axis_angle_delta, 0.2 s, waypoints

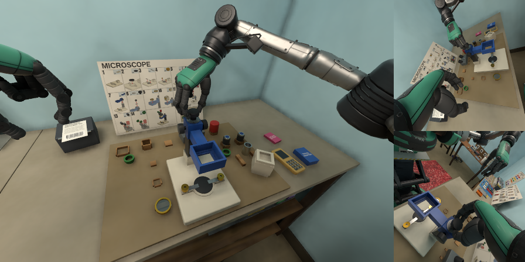R 536 -112 232, 1 -1 -100, -38 93 -2, 26, tips 14 28 124, 24 70 125, 6 68 125, -10 40 64, -21 39 58. L 430 164 297, 0 1 -100, -66 75 0, 39, tips 15 -20 124, 24 -73 126, 6 -74 126, -10 -40 66, -22 -39 59. Base. Head -14 26. Camera 183 -22 440, 76 -22 -61, -24 -97 5

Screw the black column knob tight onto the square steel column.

right position: 0.1 -0.2 0.2; rotation: 0.00 -0.02 -1.00 27.6; gripper: 1.1; thumb: 0.3 1.5 -0.5; index: -0.1 -0.6 -0.1; middle: 0.0 -0.8 -0.3; ring: 0.0 0.0 -0.3; little: 0.1 0.0 -0.3
left position: 0.0 0.0 -0.1; rotation: -0.21 -0.13 -0.97 0.9; thumb: 0.0 0.1 0.0; index: 0.0 0.0 0.0; middle: 0.1 -0.1 0.0; ring: 0.0 0.0 0.0; little: 0.0 0.0 0.0
base: 0.0 0.0 0.0
head: 0.1 0.0
